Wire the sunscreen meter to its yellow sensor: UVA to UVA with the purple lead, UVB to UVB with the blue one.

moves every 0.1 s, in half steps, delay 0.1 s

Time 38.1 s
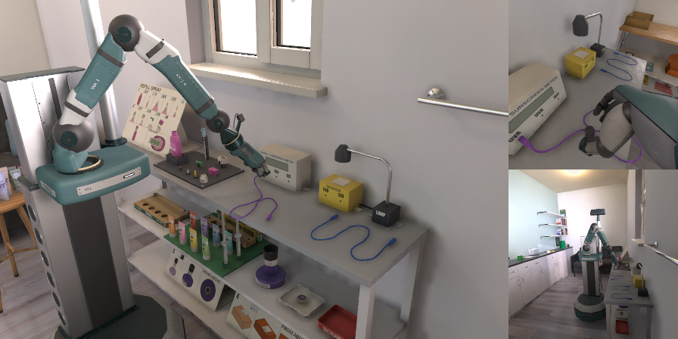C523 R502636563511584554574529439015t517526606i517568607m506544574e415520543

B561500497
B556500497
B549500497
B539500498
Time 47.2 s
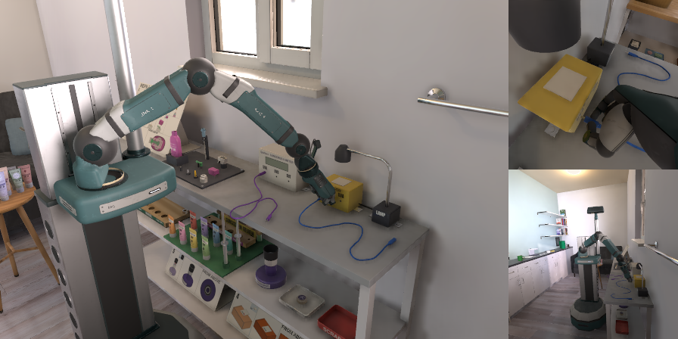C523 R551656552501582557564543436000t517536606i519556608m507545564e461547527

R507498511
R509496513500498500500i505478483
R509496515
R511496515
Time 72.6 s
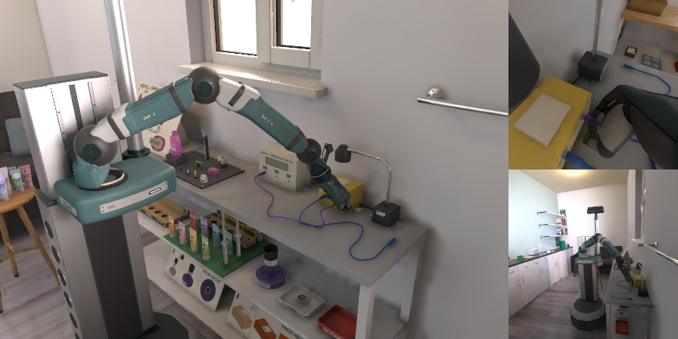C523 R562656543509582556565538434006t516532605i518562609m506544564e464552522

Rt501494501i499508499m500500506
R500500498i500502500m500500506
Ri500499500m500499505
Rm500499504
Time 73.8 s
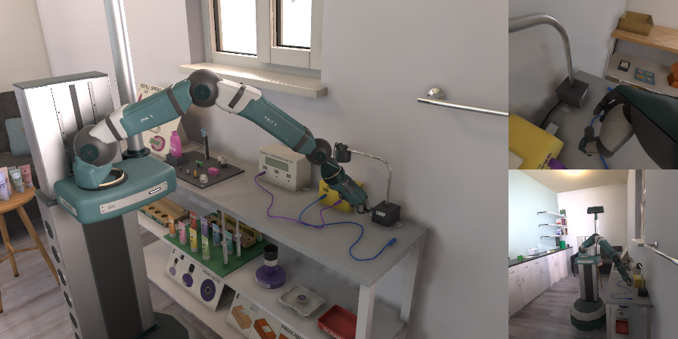C523 R575649519519585549571523433015t517526606i517568608m506544574e466554512

R557502407482492477500
R548510422489498485500
R538516443493502492500
R525522464498502496500
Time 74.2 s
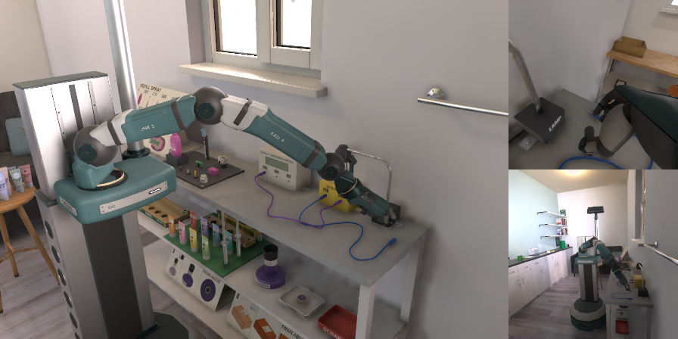C523 R586651503527587542574508434015t517526606i517568608m506544574e469565506

R513518483
R503508492500502498500
hold
R500500498
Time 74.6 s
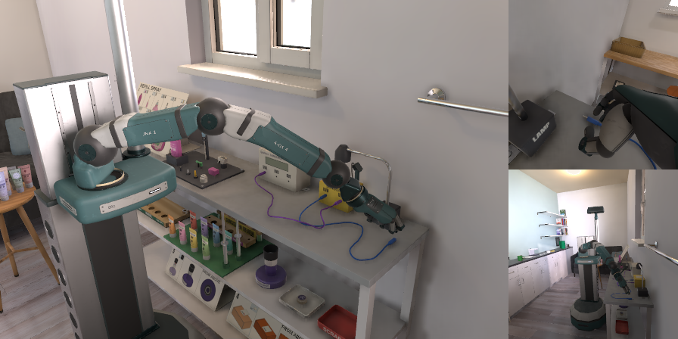C523 R588653500529587541574507433015t517526606i517568608m506544574e470569505

hold
hold
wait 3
R509516491
R521532484500502500500
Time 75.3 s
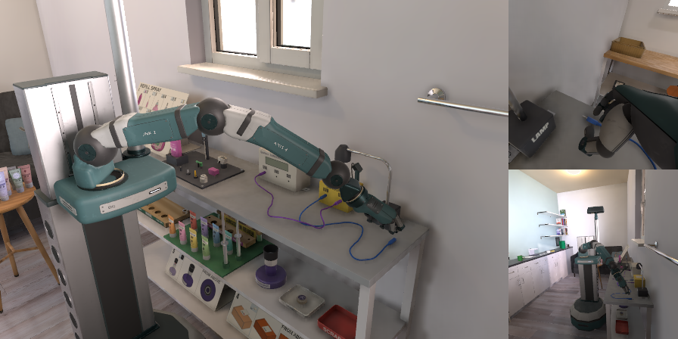C523 R588653500529586541574507433015t517526606i517568608m506544574e470569505

R523540484
R517538487
R509532491
R504524496
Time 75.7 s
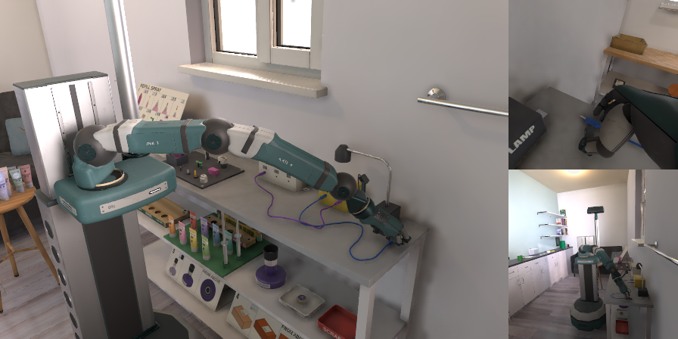C523 R592663497529587541573507432015t517526606i517568608m506544574e472584503

R500512500
R500502500
R500502500
hold
Rt500505500i500496501
hold
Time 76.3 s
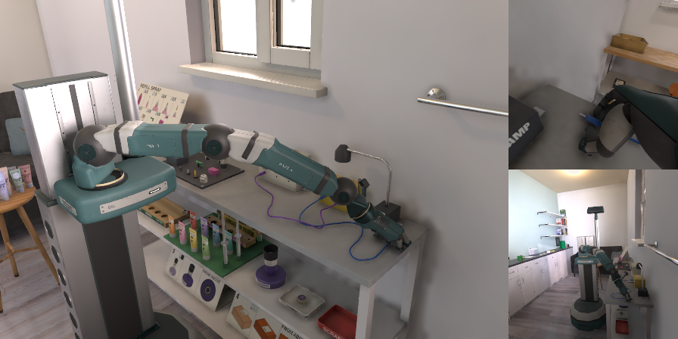C523 R593664497529587540573507432015t517526606i517568607m506544574e473585503

Ri500496501
Ri500495500
Rt500501500i500495500
Rt501502500i501495500
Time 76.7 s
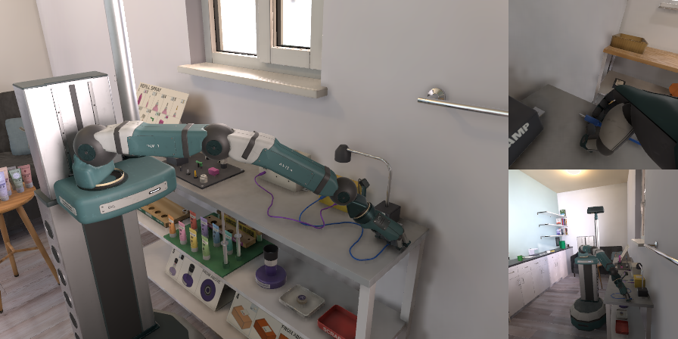C523 R593664496530587540573507432007t517531606i518562608m506544574e473585503

Rt501503500i501495500
Rt500503500i500495500
Rt500503500i500495500
Ri499500500
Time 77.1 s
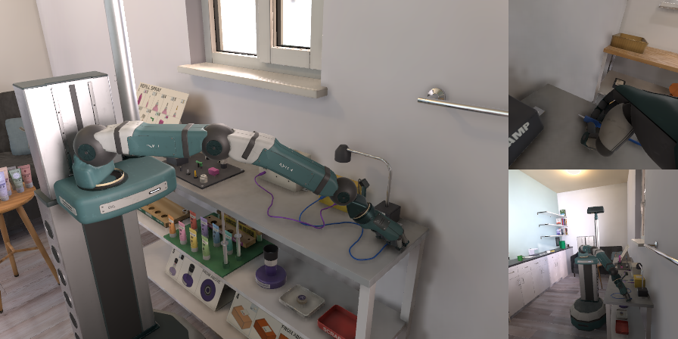C523 R593664497529587540573507432002t518534607i518557608m506544574e473585503

Rt500503498i500497498m500500499
Rt501507495i502493495m500500497
Rt501508495i502491495
Rt501504497i501495497m500500497
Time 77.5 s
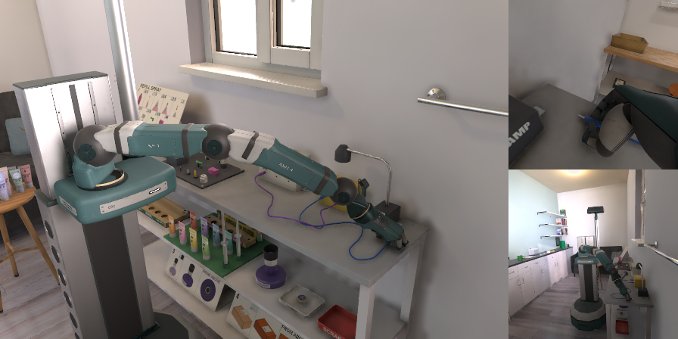C523 R592664497529587540573507432000t518535606i519556607m506544573e473585503

Rt500502499i500496498m500500497
Rm500500497
Rm500500497
R500498500t500504499i501494498m500500497
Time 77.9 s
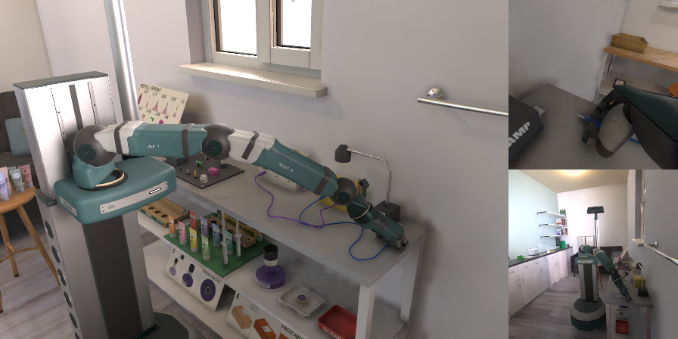C523 R593664497529587540573507432000t518535605i519556607m506544569e473585503

R498486498
R498470498t500505498m500500497
R494458496500502500500
R484456497502502500500m500500497
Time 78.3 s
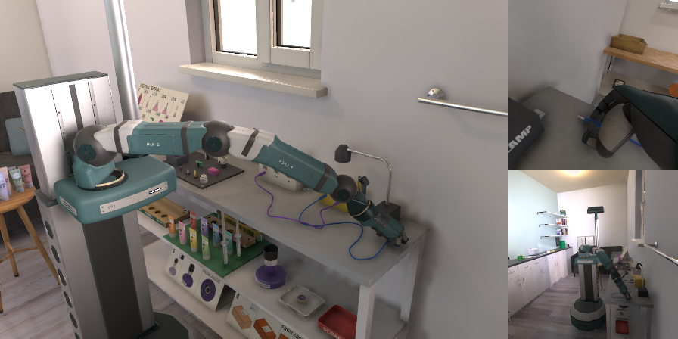C523 R592660497530587540573507432000t518535606i519555608m507544565e472579503

R456464499504506504500
R426474504506508506500
R409484515508508505500t501506498i501494497m500501499
R404494530511508507500t501507497i501493496
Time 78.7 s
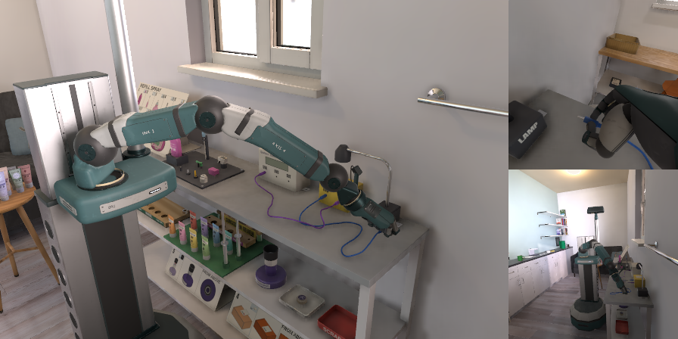C523 R581653497530585542570511429000t518535606i519555608m507544563e467558503

R405500548513508511500t501508496i502492495
R410502559513506511500t501510495i502491494
R419502569513504511500t501511495i502489493
R424500576513504511500t501512494i502488492
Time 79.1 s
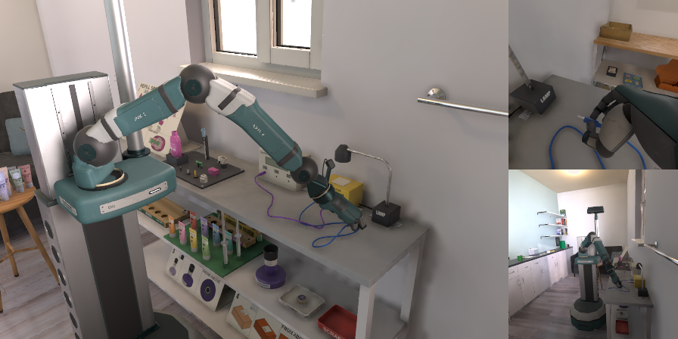C523 R560653507528583548564521427000t518535606i519555608m507545563e460543508

R426500578511502511500
R426500580511502511500t502512494
R426502582511502513500
R428502582511500513500
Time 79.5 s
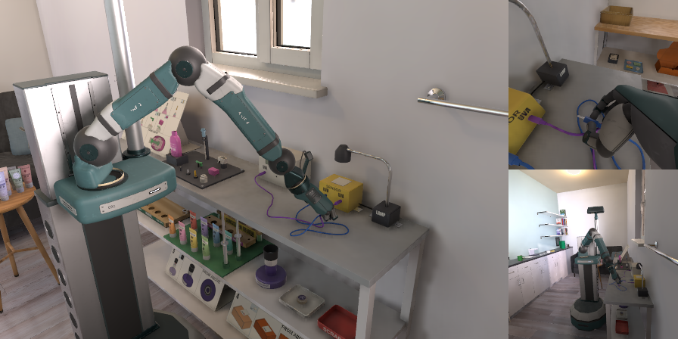C523 R544652524523580555561532427000t517535606i519555608m507545563e454535515

R428500582509500511500
R428500580509500511500
R426500580507498513500
R426500582507498513500
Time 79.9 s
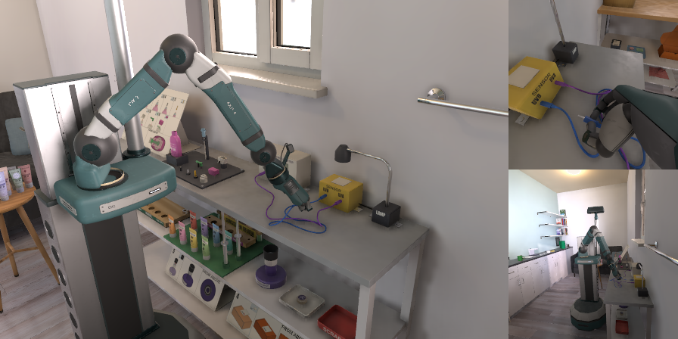C523 R530652539518578560558541429000t518535606i519555608m507545563e449530521

R428500582507498511500
R428500582505496512500
R435502585505494512500
R443502591505494512500
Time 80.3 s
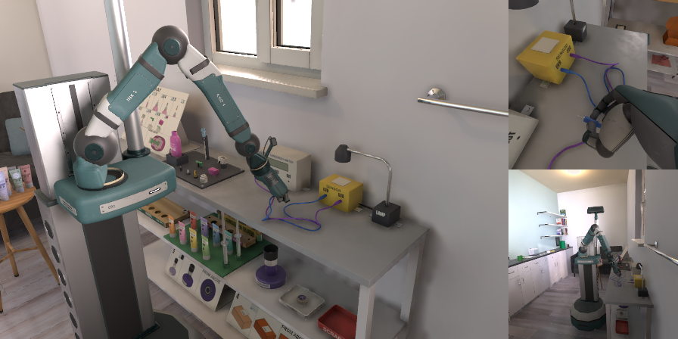C523 R512652558508576564555550433000t518535606i519555608m507545563e442525530

R459506595503494512500
R474510596503492512500
R489512591501492508500
R502510580500494506500t501511494i502489493
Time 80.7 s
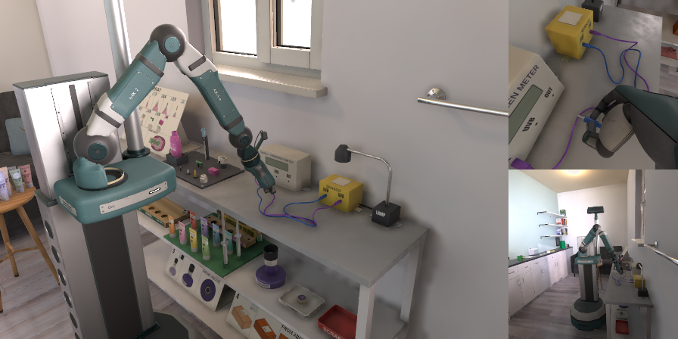C523 R504654578499575566554556437000t518535606i519555608m507545563e441527540

R513510557500496504500t501513493i502488492
R515508537500496500500t501509496i501491495
R509504517t501508496i501492495
Rt501506498i501494497
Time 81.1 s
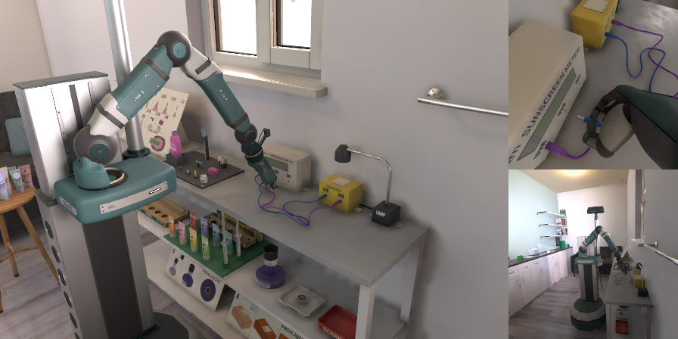C523 R506656588495575566555557439000t517535606i519555608m507545563e443531544

hold
Rt501506497
hold
R500500500
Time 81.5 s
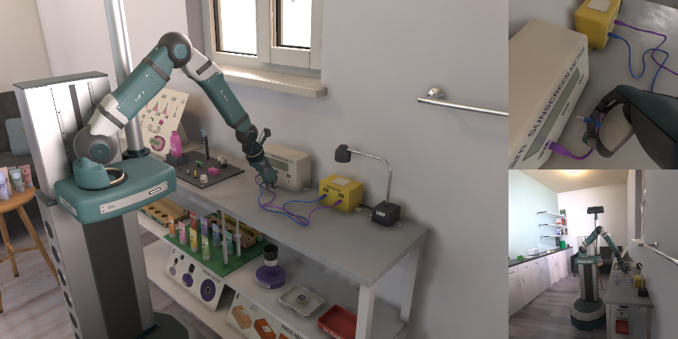C523 R506656588495575566555557439000t517535607i519555609m507545563e443531544

hold
hold
hold
hold
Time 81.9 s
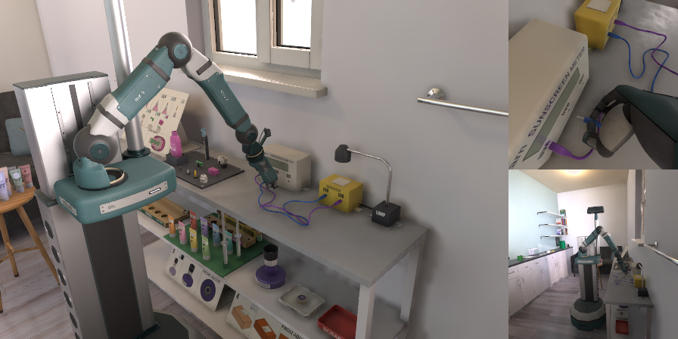C523 R506656589495575566555557439000t517535606i519555609m507545563e443531544

R506500506502504500500
R513502509504506500500
R515502509502506500500
R513500509502504500500
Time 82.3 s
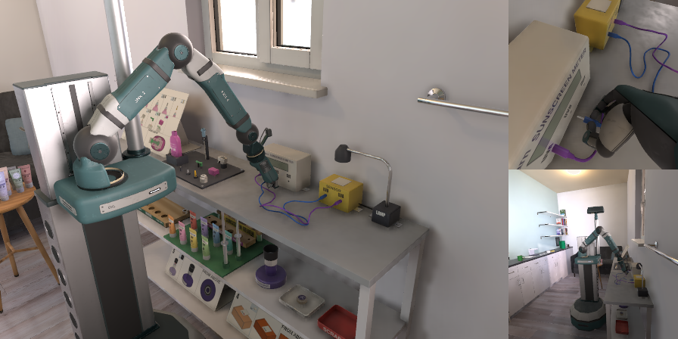C523 R508657590497574567553558438000t517535606i519555609m507545563e444533545

R511500507
R508500505
R506500506
R504500506
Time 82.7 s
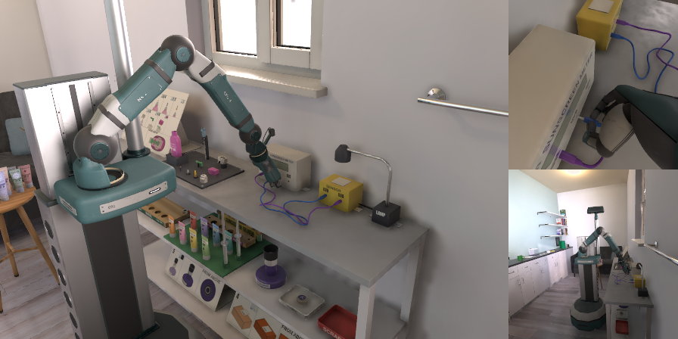C523 R511657591498574568553558438000t517535606i519555609m507545563e445534545

hold
R502500502
Ri501493495
Rt502508497i501491495
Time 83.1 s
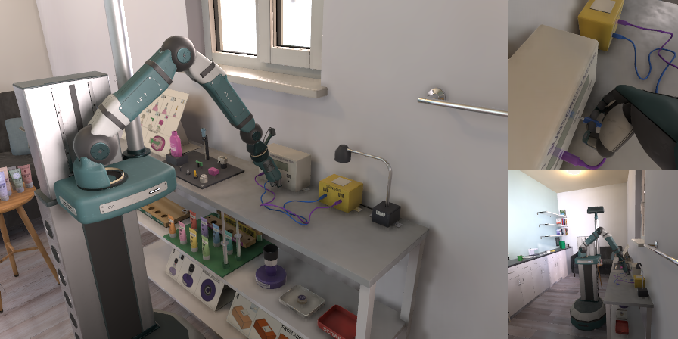C523 R511657592498573568553558438000t517535606i519555609m507545563e445534546

Rt502509496i501490494
Rt502512494i502488493
R504500504t503517490i504484489
R506498506t503520488i504482486
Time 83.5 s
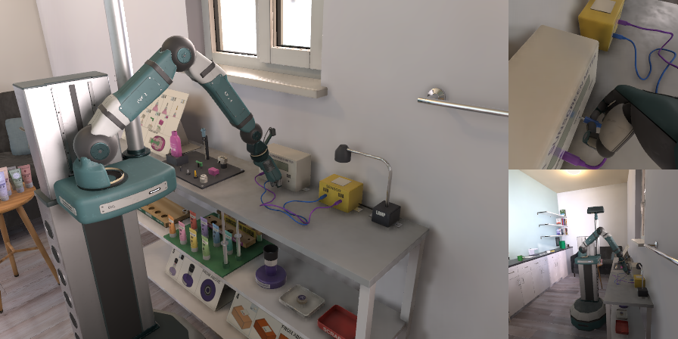C523 R511657592498573568553558438000t517535606i519555609m507545563e445534546

R507498509t504522486i504479484
R509498509t504523485i505479483
R509498509
R511498511
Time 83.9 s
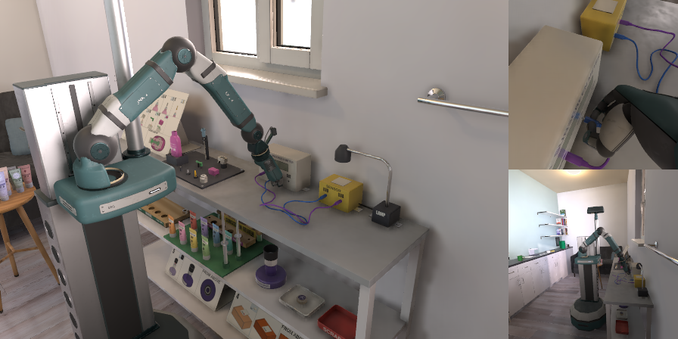C523 R512656593498573568552559438000t516536606i519555609m507545563e445535546

R511498513
R513498513500498498500
R513498515
R513498515
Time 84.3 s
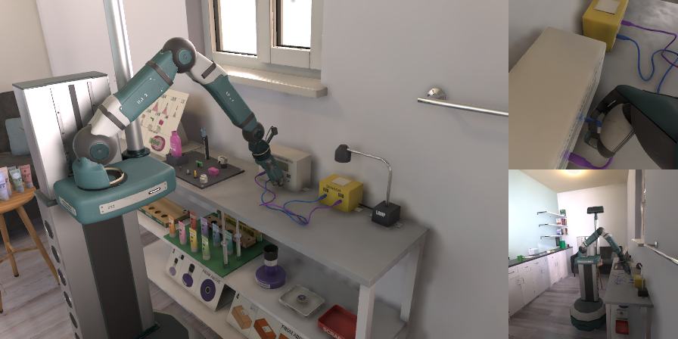C523 R513656594498573568553558438000t515536606i519555609m507545563e446535547

hold
hold
hold
R504498504
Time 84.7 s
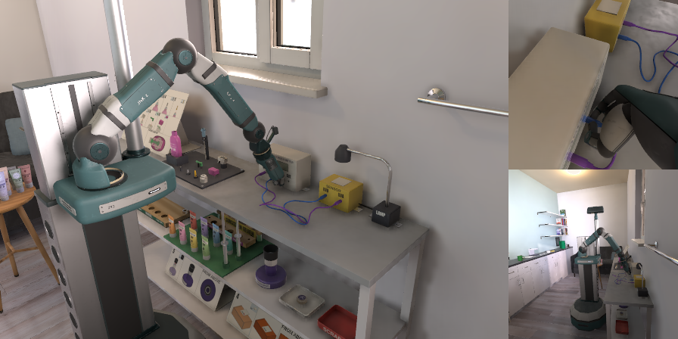C523 R513656595498573568553559438000t515537606i518556609m507545563e446536547

R500500498
R498500498500500500500
R498500498
Rt504520487i504480485
Rt504519487
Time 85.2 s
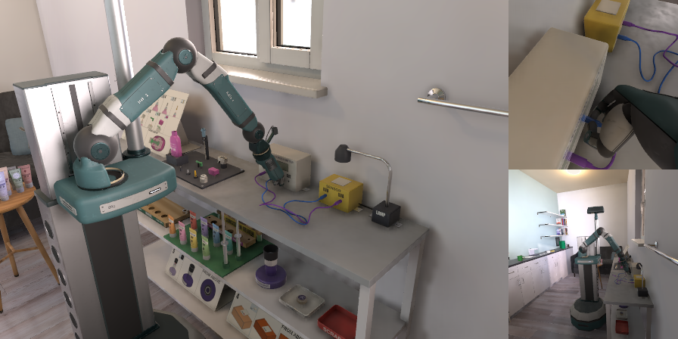C523 R513656594498573568553558438000t516536606i519555609m507546562e446535547

Rt503515491i503484489m500501499
Rt503512493i503486491
Rt503515491i503484489
R500500500t503514492i503485490
Rt502510494i502489493
hold
Rt501512493i501488492m500499501
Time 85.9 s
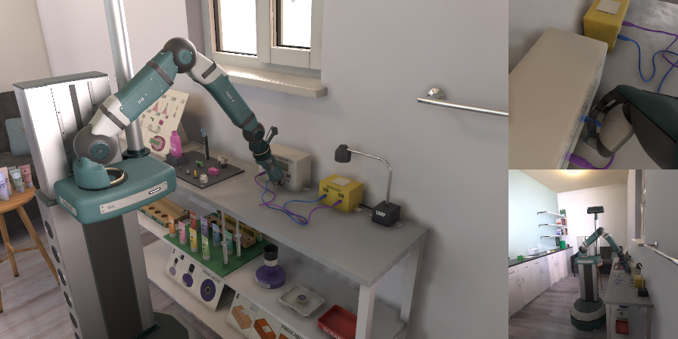C523 R513657594498574568553558438000t517536606i522556609m507546562e446535547

Rt502514492i498485490
Rt502511494i497486490
Rt502503499i502496498m500501500
Rt502498500i505501500m500501499
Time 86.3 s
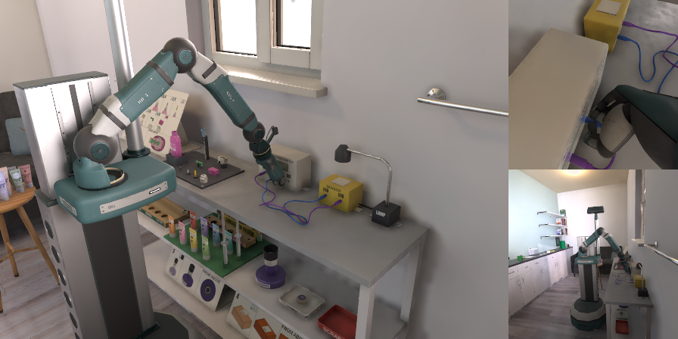C523 R513656594498573568553558438000t516536606i519555609m507545563e446535547

Rt501496501i504504500
Rt501494501i503506500m500499500
Rt499483501i500520499m500499505
Rt498481507i497528507m500500507
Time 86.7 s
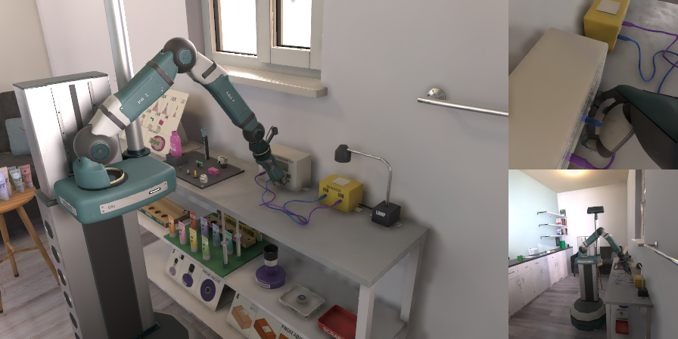C523 R513656594498573568553558438007t517531607i525560609m507545562e446535547

Rt498484507i492527507m500500506
Rt497490506i494512506m500500506
Rt499494503i494501501m500499505
Rm500499504
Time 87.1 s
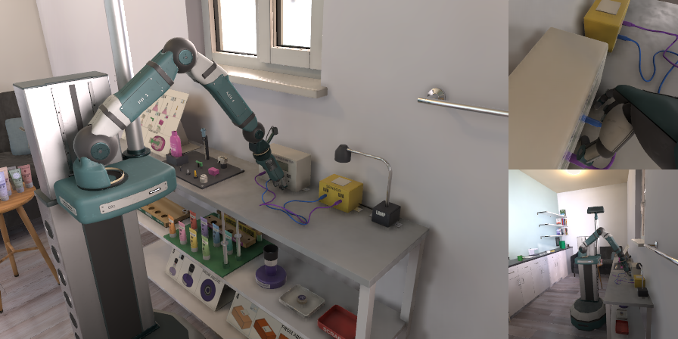C523 R513656594498573568553558439039t515512614i518587616m507545570e446535547

Rm500499503
R500496496i499499500
R501482484500502500500
R496466470500502498500
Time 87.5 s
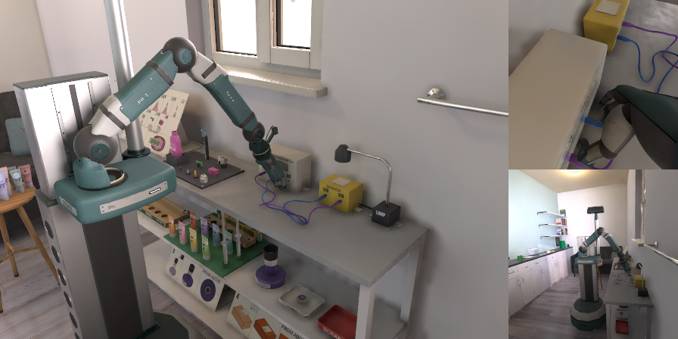C523 R513655593498573568553558438040t515509615i515585616m507543574e445534546

R470452456499492492500
R446442446497482484500
R431436441496476480500
R427438442494474478500
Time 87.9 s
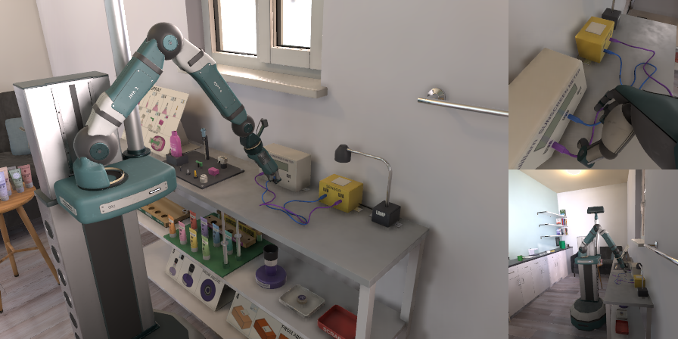C523 R503643582499575567565551444040t515509615i515585616m507543574e434521537

R430444447492474481500
R440452457493478483500
R457466469495486488500
R473480482496490494500
